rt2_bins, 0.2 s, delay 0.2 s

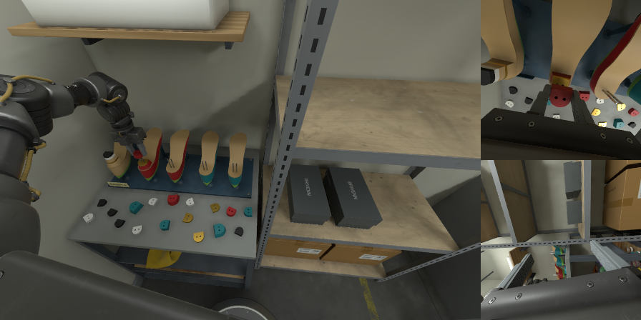R 75 -215 -25, 99 9 10, 11 -11 -99, 110. L 567 567 202, 0 0 -100, 14 -99 0, 39. Base. Camera 127 19 746, 67 16 -73, 23 -97 0

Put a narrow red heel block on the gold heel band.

0 128 128 128 128 128 128 0 128 129 124 128 128 126 171 128 128 128
